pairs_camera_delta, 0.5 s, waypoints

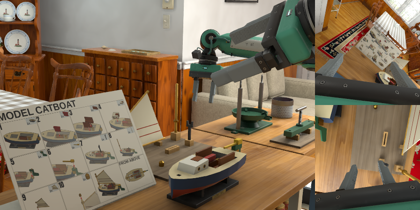R 161 -22 1577, -13 99 -4, -92 -10 37, 48. L 110 -74 669, -75 29 59, 34 -60 73, 110. Camera 527, 2 -97 -23

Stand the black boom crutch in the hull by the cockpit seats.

R: position x=-28 y=+25 z=+58 rotation rx=-1.6 ry=+16.3 rz=+4.2 | L: rotation rx=+0.1 ry=+0.0 rz=+0.0
